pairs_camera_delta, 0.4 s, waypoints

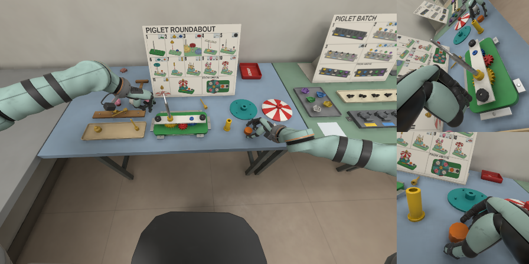R 215 -8 605, -56 31 77, 16 -87 47, 29, tips 13 10 105, 13 68 105, 5 36 62. L -193 -86 557, 0 55 84, -89 37 -25, 0, tips 18 -37 68, 15 -40 105, 5 -37 62. Base. Head 1 46. Camera 519, 0 -55 -84

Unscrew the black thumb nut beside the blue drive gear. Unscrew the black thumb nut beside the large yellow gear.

R: position x=+2 y=-18 z=-28 rotation rx=-0.3 ry=+1.7 rz=-1.1 grip=+1 thumb thumb_x=+0 thumb_y=+0 thumb_z=+0 index index_x=+0 index_y=+0 index_z=+0 middle middle_x=+0 middle_y=+0 middle_z=+0 | L: thumb thumb_x=+0 thumb_y=+0 thumb_z=+0 index index_x=+0 index_y=+1 index_z=+0 middle middle_x=+0 middle_y=+0 middle_z=+0 | base forward=+0 left=+0 turn_left=+0.0
